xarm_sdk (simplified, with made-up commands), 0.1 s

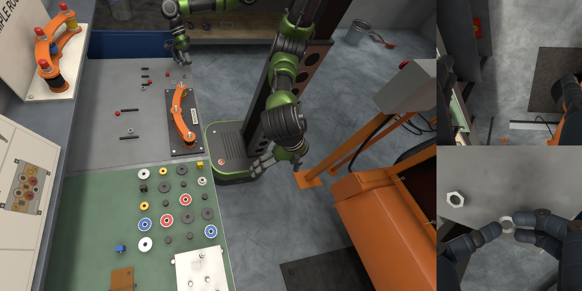R 389 -130 25, 0 -1 -100, 53 -85 1, 11, tips 0 -16 130, 12 12 131, -12 12 131. L 161 540 131, 3 8 -100, -100 7 -2, 126, tips 0 75 145, 12 -74 147, -12 -74 147. Base. Camera 465 762 702, -21 -50 -84, -97 20 12
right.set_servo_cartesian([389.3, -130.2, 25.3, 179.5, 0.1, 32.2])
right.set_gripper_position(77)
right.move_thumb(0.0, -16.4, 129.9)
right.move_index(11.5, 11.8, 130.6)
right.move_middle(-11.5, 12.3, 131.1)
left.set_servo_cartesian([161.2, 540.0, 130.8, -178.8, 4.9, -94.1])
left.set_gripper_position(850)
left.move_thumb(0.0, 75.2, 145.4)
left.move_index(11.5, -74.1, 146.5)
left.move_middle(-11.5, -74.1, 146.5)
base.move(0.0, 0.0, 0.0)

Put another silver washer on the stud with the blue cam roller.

right.set_servo_cartesian([397.4, -83.6, 56.7, 179.8, 0.3, 32.2])
right.set_gripper_position(0)
right.move_thumb(0.0, -12.3, 127.8)
right.move_index(11.5, 8.6, 129.2)
right.move_middle(-11.5, 8.4, 129.5)
left.set_servo_cartesian([161.3, 540.1, 130.5, -178.8, 4.9, -94.1])
base.move(-0.1, -0.1, 0.0)
